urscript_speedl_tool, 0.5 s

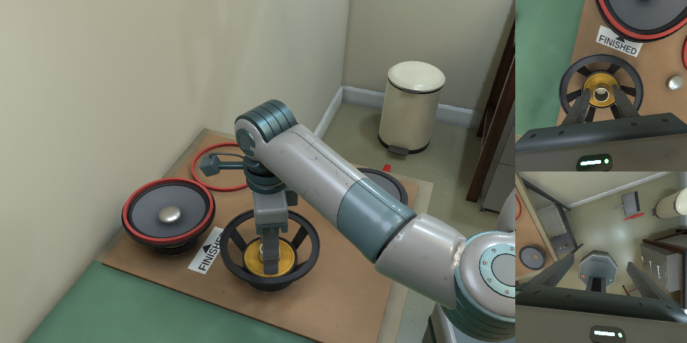R 396 378 1112, 0 100 0, 74 0 67, 128. L 4 670 560, 1 100 0, -8 0 100, 54. Base. Camera 729, -1 65 76, 100 2 0

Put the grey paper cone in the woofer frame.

speedl(in_tool([0.001, 0.000, 0.000, 0.00, 0.00, 0.00]), a=5) # right
rq_move(0) # right
speedl(in_tool([-0.012, 0.015, -0.113, 0.05, -0.01, -0.13]), a=5) # left
rq_move(170) # left
set_base([0.000, 0.000, 0.000])
